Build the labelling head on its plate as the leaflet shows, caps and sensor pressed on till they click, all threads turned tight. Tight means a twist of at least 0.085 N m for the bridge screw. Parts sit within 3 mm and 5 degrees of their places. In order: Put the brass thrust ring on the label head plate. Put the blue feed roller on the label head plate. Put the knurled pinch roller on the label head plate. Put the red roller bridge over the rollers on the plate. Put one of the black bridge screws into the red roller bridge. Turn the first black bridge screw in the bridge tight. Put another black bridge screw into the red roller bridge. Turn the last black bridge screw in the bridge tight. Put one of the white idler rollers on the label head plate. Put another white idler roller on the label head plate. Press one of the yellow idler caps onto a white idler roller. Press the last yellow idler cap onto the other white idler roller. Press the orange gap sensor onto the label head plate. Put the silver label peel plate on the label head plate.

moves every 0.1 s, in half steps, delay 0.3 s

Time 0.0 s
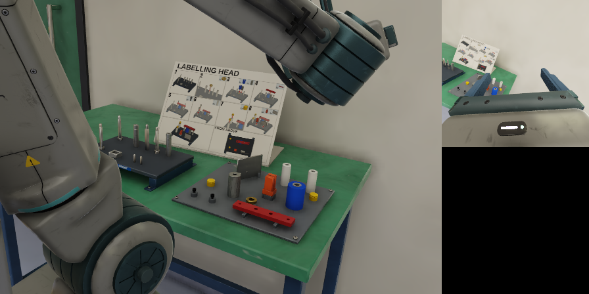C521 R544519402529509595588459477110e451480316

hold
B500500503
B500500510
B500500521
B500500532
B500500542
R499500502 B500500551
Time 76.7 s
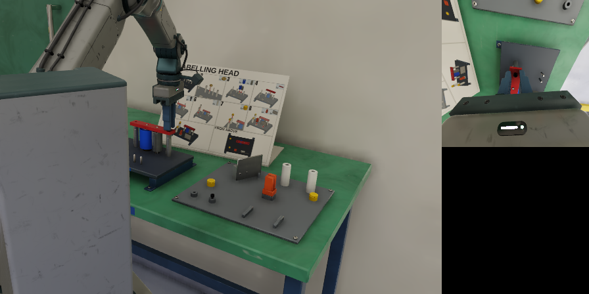C521 R466596529500600499492499400018e454499450

R497500501500496500500
hold
R503500499500500500482
hold
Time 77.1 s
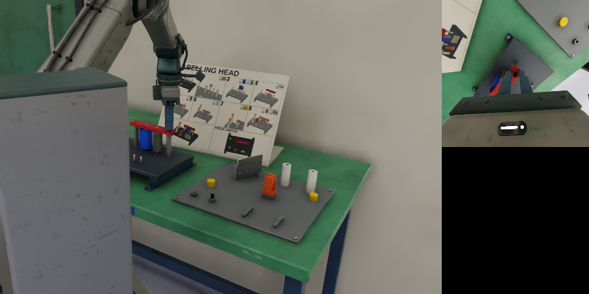C521 R466596529500600499524499403018e458500449

R500500500
hold
R500500500500508500500
R498500499500548500500
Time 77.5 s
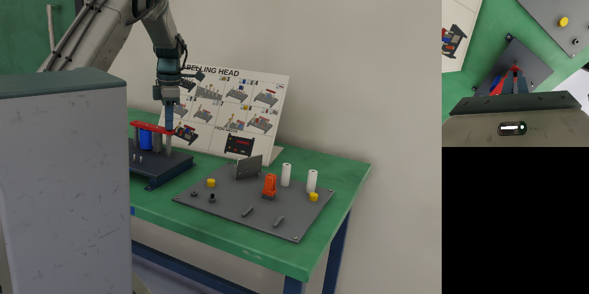C521 R466596529500600499524499403008e458500449

R498500499500592500500
R498500499500614500500
R498500499500616500500
R500500500500616500500
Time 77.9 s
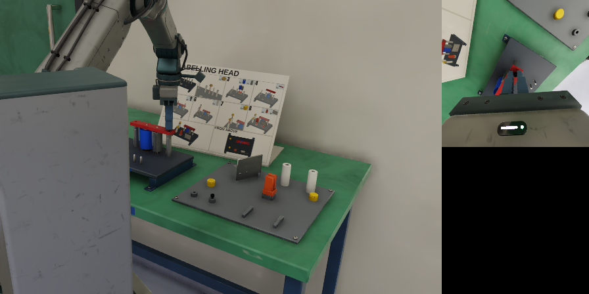C521 R466596528500600499501499400008e457499449

R500500500500618500500
R500500500500618500500
R500500500500618500500
R500500500500618500500
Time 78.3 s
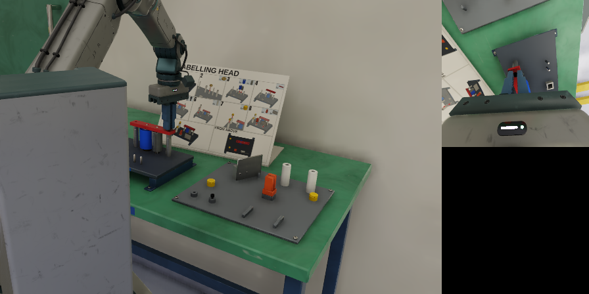C521 R467596528500600499419500442008e448498451

R500500500500618500500
R500500500500618500500
R500500500501616498500
R500500500501616498500
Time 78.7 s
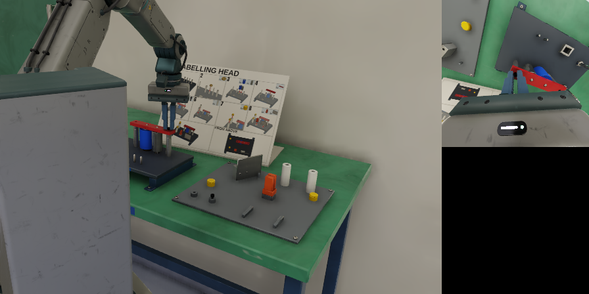C521 R467596528500600499403500524008e442498453

R500500500500618500500
R500500500500618500500
R500500500500618500500
R500500500500618500500
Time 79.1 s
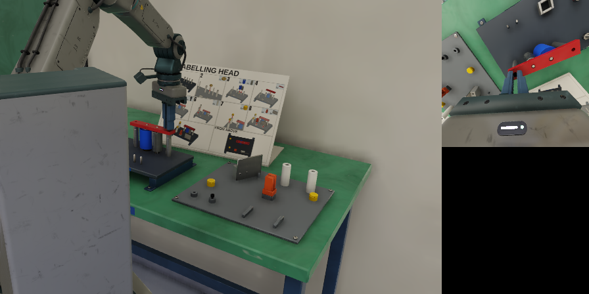C521 R467596528500600499454501589008e435499456

R500500500500618500500
R500500500500616500500e475508509
R500500500500616500500
R501500498500618500500
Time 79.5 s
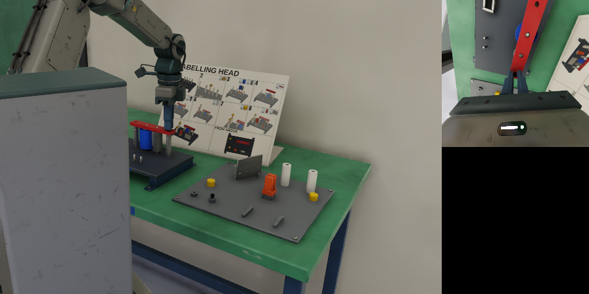C521 R467596529500600499537501593008e429500458

R501500498498618499500
R501500498498618499500
R501500498500610500500
R501500498501570498500
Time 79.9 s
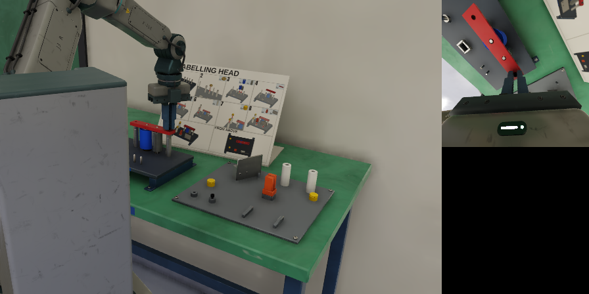C521 R467596529500600500590500543008e425502459

hold
R501500498498504499500
hold
hold
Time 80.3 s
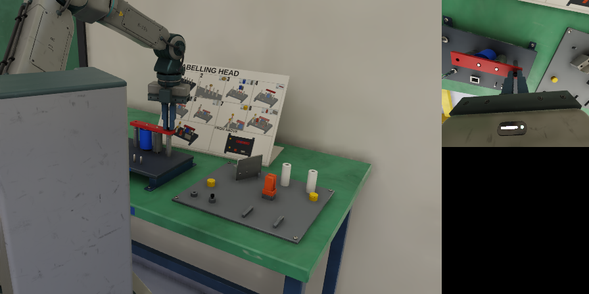C521 R467595529501600500598499482008e419505462

R501500498500500500510
hold
hold
hold
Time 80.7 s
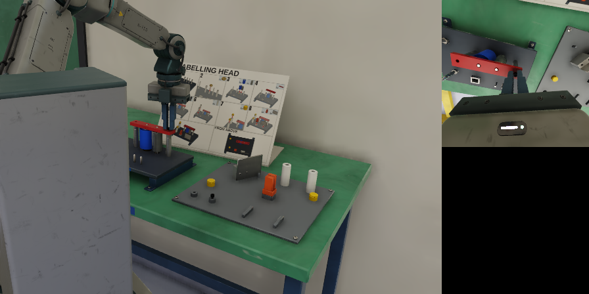C521 R467595529501600500598499481016e419505462

R499500502500492500500
R500500500500452500500
R500500500500410500500
R500498500500386500500
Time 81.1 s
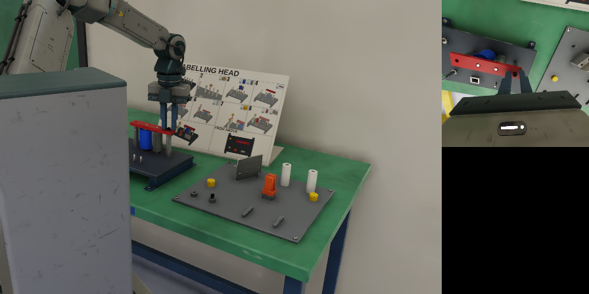C521 R467595528501600500598499481018e419505462

R500498500500382500500
R500500500500382500500
R500500500500382500500
R498500499500382500500
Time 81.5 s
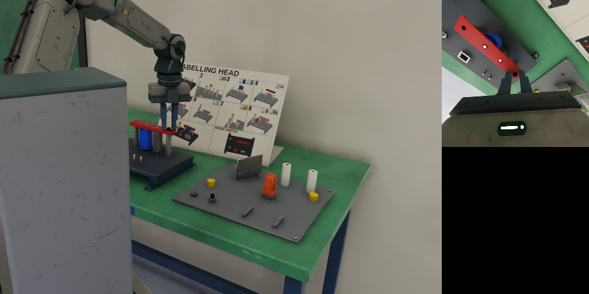C521 R467595529500600500590500545018e423503460

R498500499500382500500
R500498500500382500500
R500498500498382499500
R500500500498382499500
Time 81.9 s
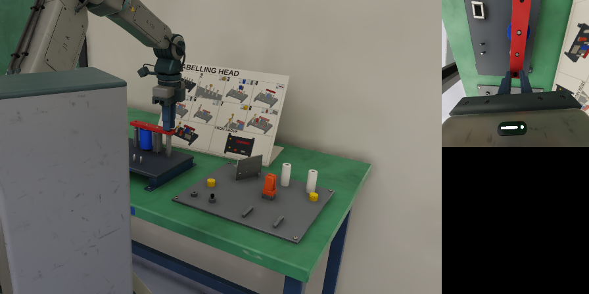C521 R467596528500600500514500599018e431500457

R500500500500382500500e537494490
R500500500499382502500
R501500498500382500500
R500500500500382500500
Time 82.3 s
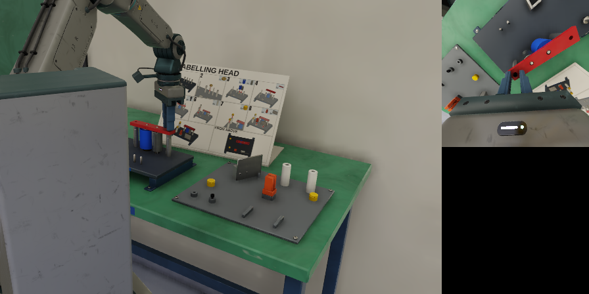C521 R467596529501600499434501575018e437498455

R500498500500384500500
R500500500500384500500
R500502500500382500500
R500500500498382499500
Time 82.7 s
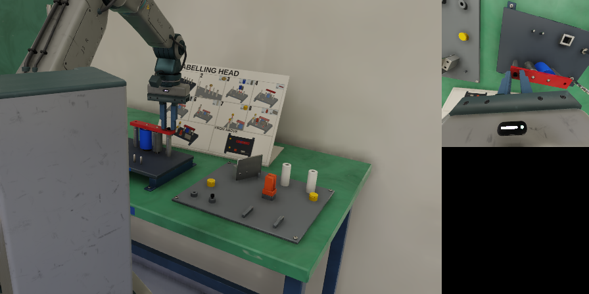C521 R467596528500600499400500500018e444498453

R500500500498382499500
R500500500500382500500
R500500500500382500500e540506488
R500500500500382500500
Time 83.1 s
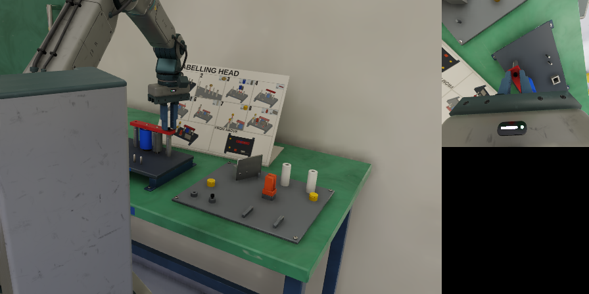C521 R467596528500600499435499424018e450498451

R500500500500390500500
R498500499500430500500
R500500500500474500500
R500500500
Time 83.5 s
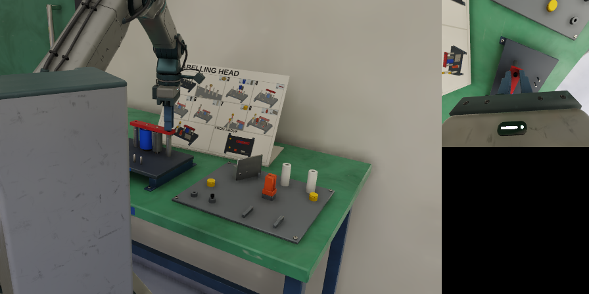C521 R467596529500600499504499400018e456499450

hold
R500500500500500500482
hold
R500500500
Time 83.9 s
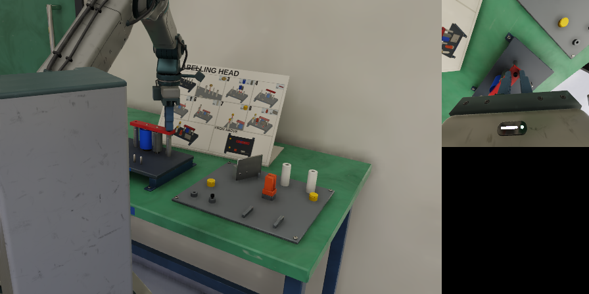C521 R466596528500600499525499403018e458500449

hold
R500500500500508500500
R500500500500548500500
R500500500500592500500
R500500500500614500500
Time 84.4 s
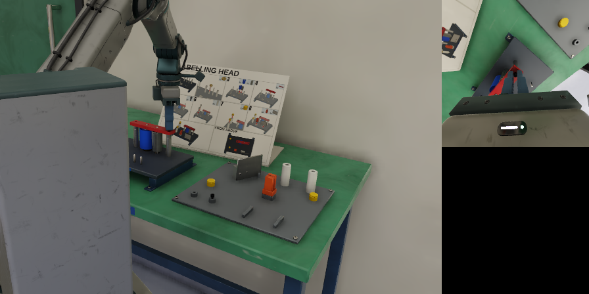C521 R466596528500600499524499403008e458500449

R500500500500616500500
R500500500500616500500
R500500500500618500500
R500500500500618500500
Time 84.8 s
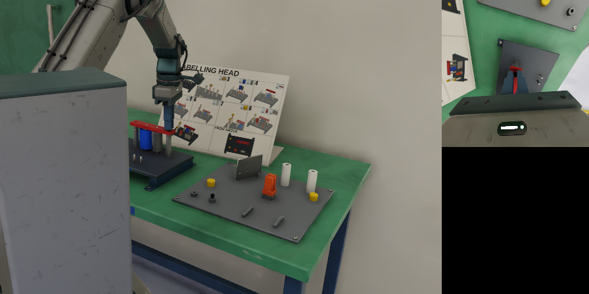C521 R467596528500600499471499404008e454499450

R500500500500618500500
R500500500501618498500
R500500500501618498500
R500500500500618500500
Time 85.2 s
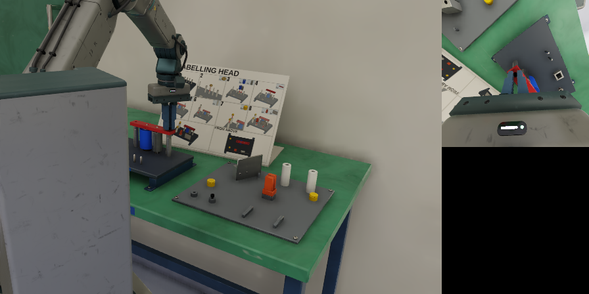C521 R467596528500600499405499469008e445498452

R500500500500618500500
R500500500500618500500
R500500500500618500500
R500500500500618500500
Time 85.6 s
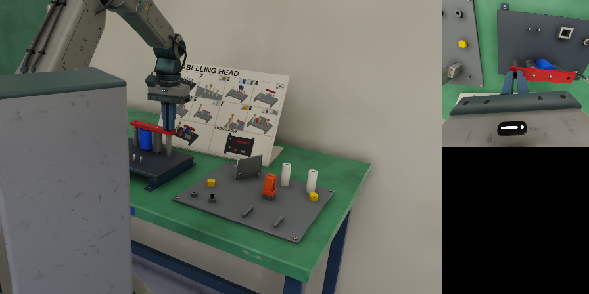C521 R467596528500600499415501552008e439498454

R500500500500618500500
R500500500500618500500
R500500500500618500500
R500500500500616500500e475508509
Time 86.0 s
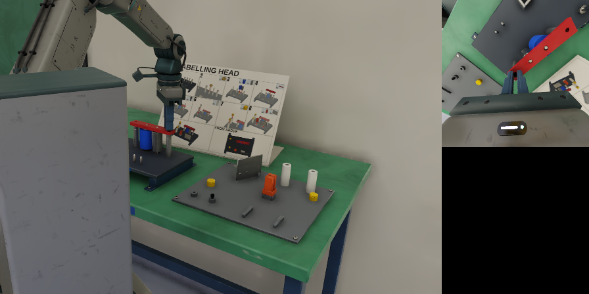C521 R467596528500600499484501599008e432499457

R501500498498616499500
R501500498498618499500
R501500498498618499500
R501500498501618498500
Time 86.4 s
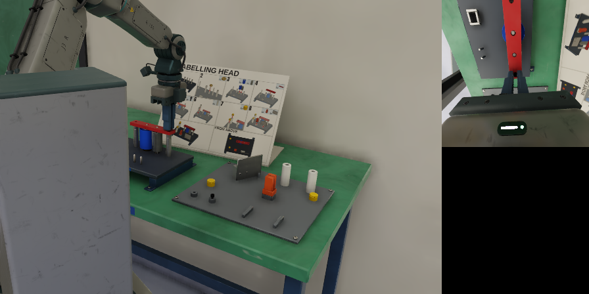C521 R467596529500600500564501577008e426501459

R501500498501610498500
R501500498500570500500
R501500498498528499500
hold
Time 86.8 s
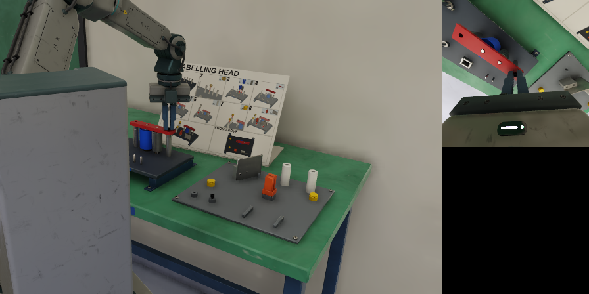C521 R467596529500600500599500513008e421504461

hold
R501500498500498500510
hold
R500500500
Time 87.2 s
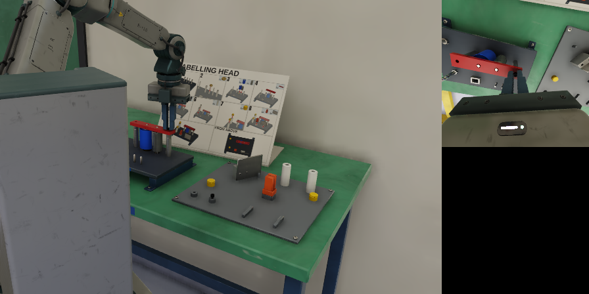C521 R467596529501600500598499481008e419505462

hold
R500500500500492500500
R500500500500454500500
R500500500500410500500
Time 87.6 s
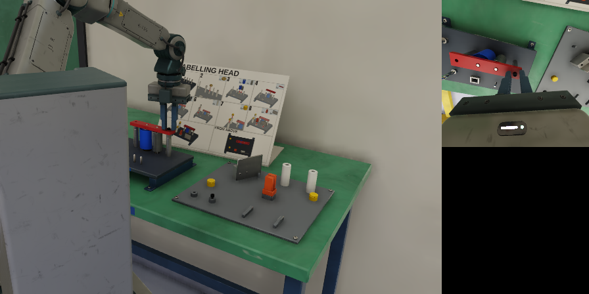C521 R467596528501600500598499481018e419505462

R500500500500386500500
R500498500500382500500
R500498500500382500500
R500500500500382500500
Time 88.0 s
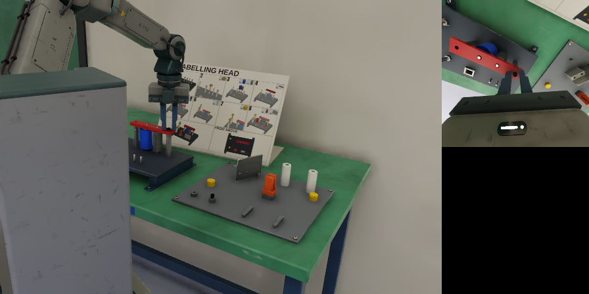C521 R467596529501600499597500524018e423503460

R500500500500382500500
R500500500498382499500
R500498500498382499500
R500500500499382502500
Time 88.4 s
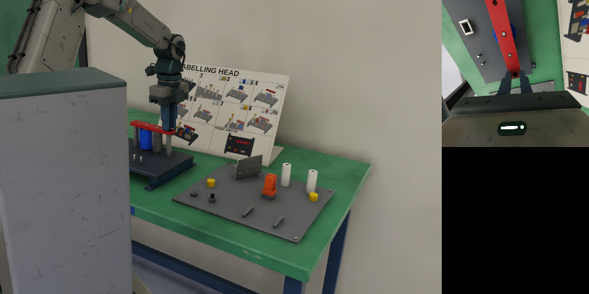C521 R467596529501600499554500584018e428501458

R500500500499382502500
R500500500500382500500e538494488
R498498499500382500500
R501498498500382500500
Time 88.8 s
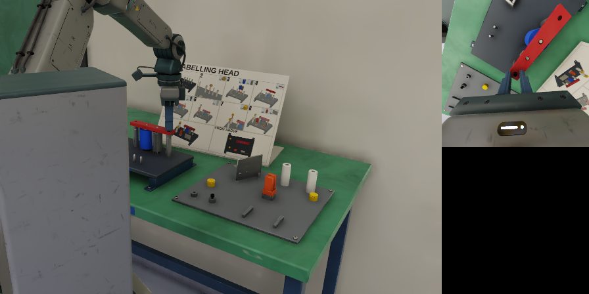C521 R467596528500600499461501592018e435499456

R500500500500382500500
R500502500500384500500
R500500500500384500500
R500500500498382499500
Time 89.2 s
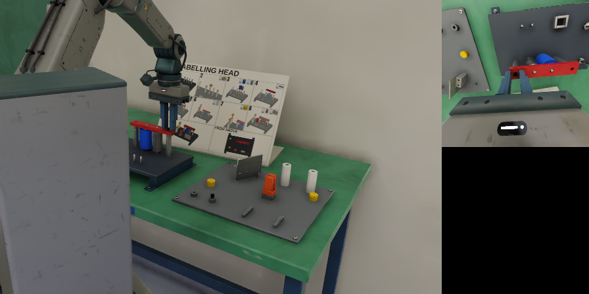C521 R467596528500600499405501531018e442498453

R498500499498382499500
R498500499500382500500
R500500500499382502500
R500500500500382500500
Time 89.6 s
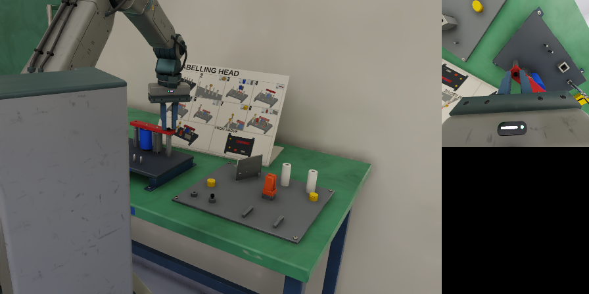C521 R467596528501600499414500448018e448498452

R500500500500382500500
R500498500500390500500
R500500500500430500500e526506494
R500502500500472500500
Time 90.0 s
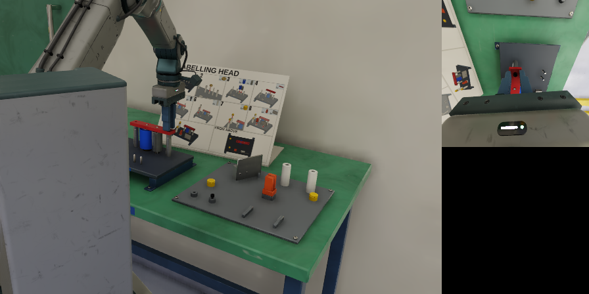C521 R466596529500600499483499401018e455499450

hold
hold
R500500500500502500482
hold
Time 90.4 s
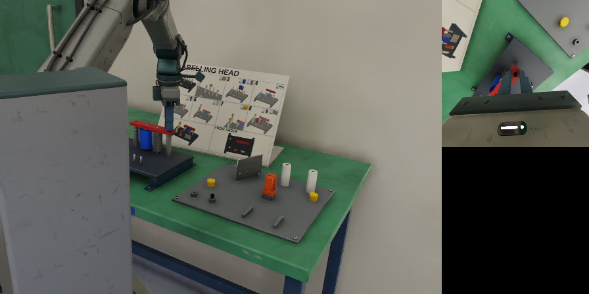C521 R466596528500600499525499403018e458500449

hold
hold
R500500500500508500500
R500500500500548500500
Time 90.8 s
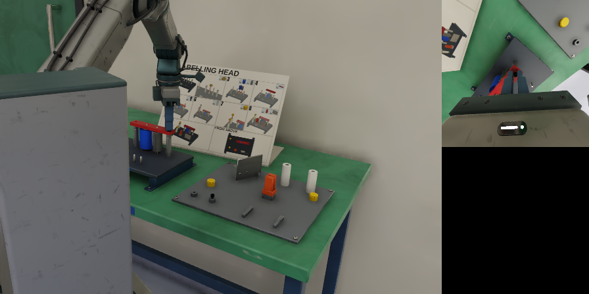C521 R466596528500600499525499403008e458500449

R500500500500592500500
R500500500500614500500
R500500500500616500500
R500500500500618500500
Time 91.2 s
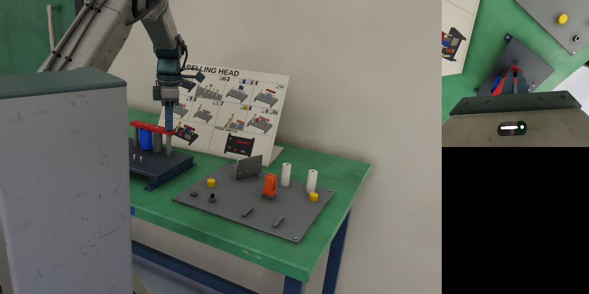C521 R466596528500600499502499400008e455499450

R500500500500618500500
R500500500500618500500
R500500500500618500500
R500500500500618500500
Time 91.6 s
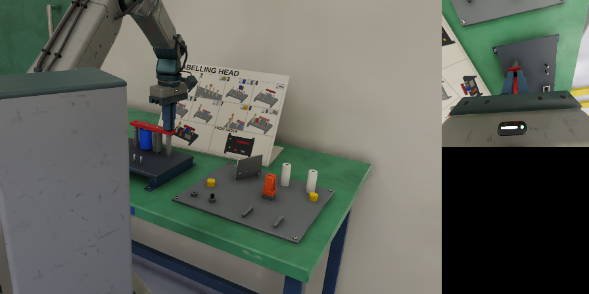C521 R467596528500600499426499433008e449498451

R500500500500618500500
R500500500500618500500
R500500500500618500500
R500500500500618500500
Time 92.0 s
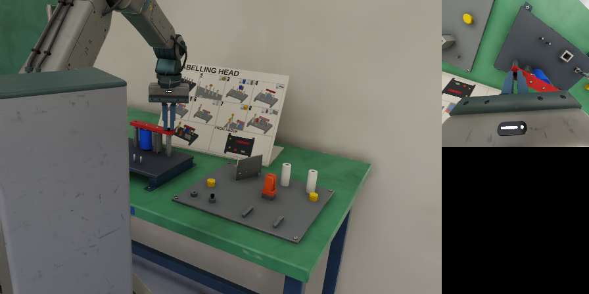C521 R467596528500600499401500512008e442498453

R500500500500618500500
R500500500500618500500
R500500500500618500500
R500500500498618499500
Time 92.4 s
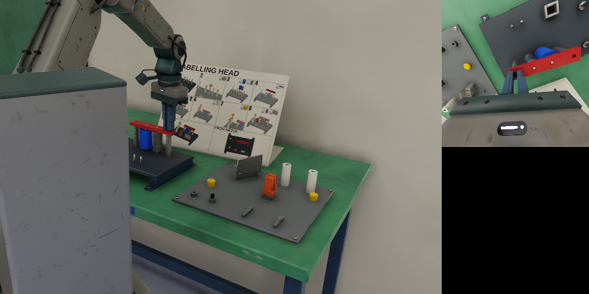C521 R467596528500600499445501583008e435499456

R500500500498618499500e474508511
R500500500500618500500
R500500500501618498500
R500500500501618498500
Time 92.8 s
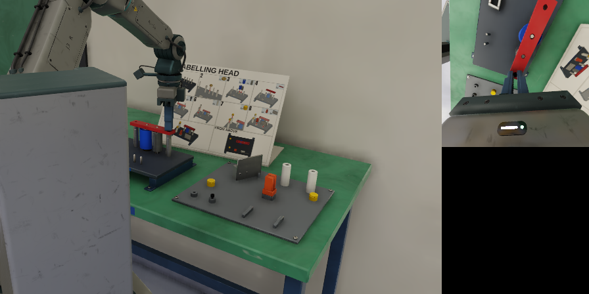C521 R467596529500600499516501599008e430500458

R501500498500618500500
R501500498500618500500
R501500498500612500500
R500500500500572500500
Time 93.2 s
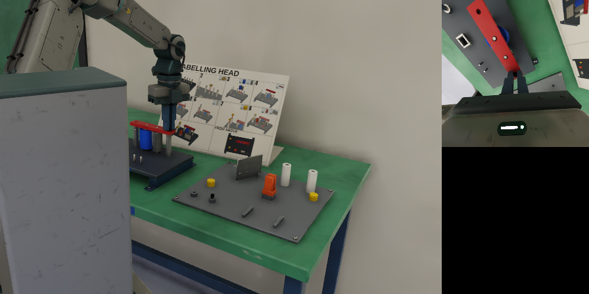C521 R467596529500600499590500543008e423503460

R500500500500528500500
hold
hold
R500500500500500500510
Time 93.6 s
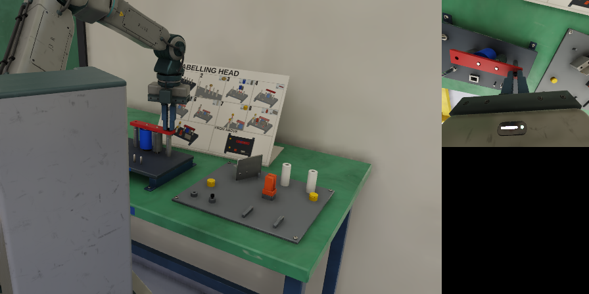C521 R467596528500600500598500483009e419505462

hold
hold
hold
R500500500500492500500
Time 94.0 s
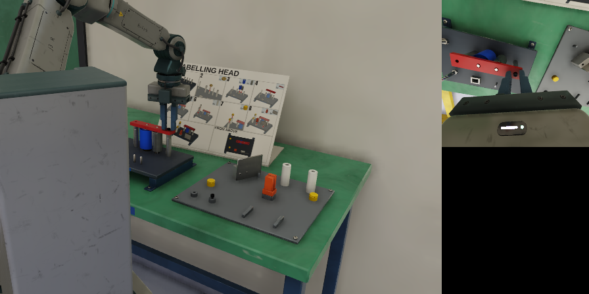C521 R467596528500600500598500480019e419505462

R500500500500456500500
R502500501500416500500
R502500501500394500500
R500498500500390500500
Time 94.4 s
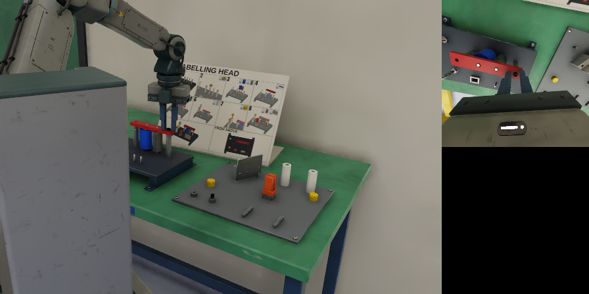C521 R467596529500600500600500493019e420504462

R498498499500390500500
R498500499500390500500
R500500500500388500500
R500500500500388500500
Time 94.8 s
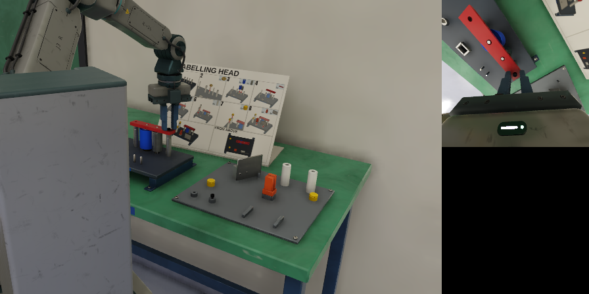C521 R467596529500600499576500565019e426502459

R500500500500390500500
R500498500500398500500
R500498500500434500500
hold
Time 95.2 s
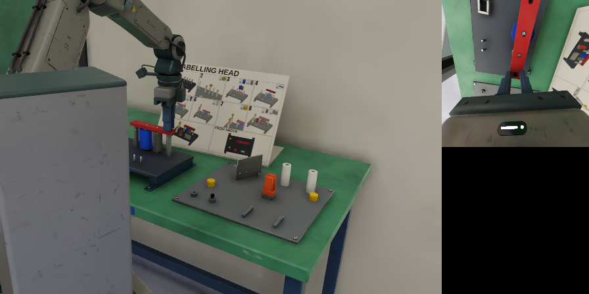C521 R467596529500600499505501600019e431500457

hold
hold
R501500498500500500482
hold
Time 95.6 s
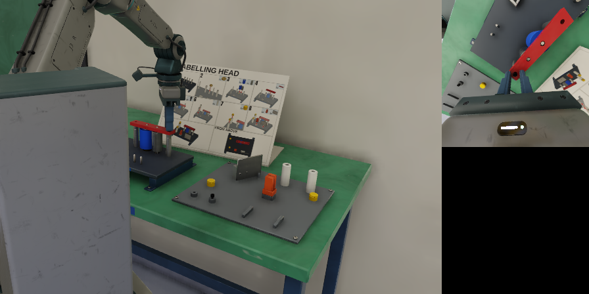C521 R467596529500600499476501597019e434499456

R500500500
hold
R500500500500508500500
R500500500500546500500
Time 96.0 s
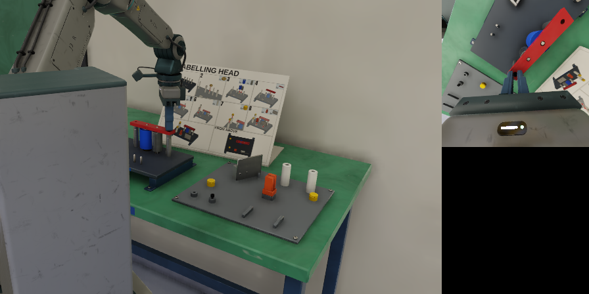C521 R467596529500600499476501597009e434499456

R500500500500586500500
R498500499500608500500
R498500499500612500500
R500500500500612500500e476510510
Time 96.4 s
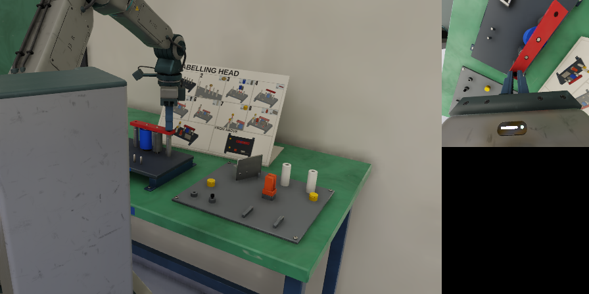C521 R467596529500600499498501600008e433499457

R500500500500606500500
R500500500500568500500
R500500500500526500500
hold
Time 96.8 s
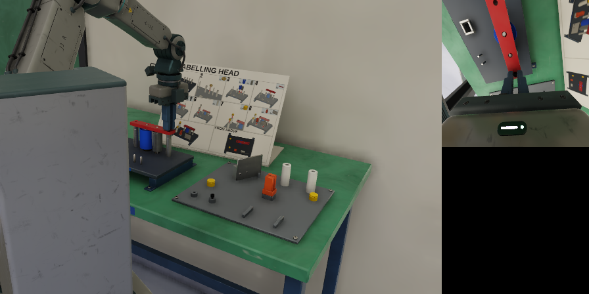C521 R467596528500600499576500565009e426502459

hold
R500500500500500500520
hold
hold
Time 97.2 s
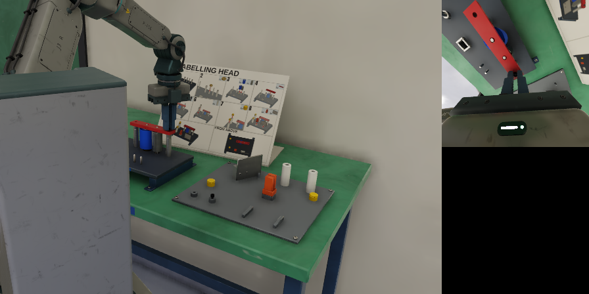C521 R467596529500600499583500556008e425502460

hold
R501490498500496500500
R505474493500488500500
R516464477500468500500
R533470449500442500500
